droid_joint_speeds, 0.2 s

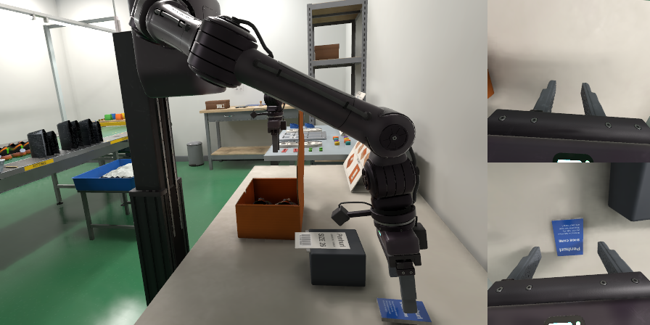R joints 62 44 -91 53 -53 -5 97, 563 -386 855, 14 0 -99, -2 100 0, 91. L joints 63 97 -101 129 -57 -20 115, 244 371 957, 0 0 -100, 0 100 0, 40. Torso joints 884. Base. Camera 428 -939 1224, -24 94 -23, 97 23 -7

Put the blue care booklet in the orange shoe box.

[-0.17, -0.33, -0.03, -0.59, 0.19, 0.16, -0.16, 0.17, 0.00, 0.01, 0.00, 0.01, 0.01, 0.00, -0.01, 0.64, 0.000, 0.000, 0.000, 0.00]
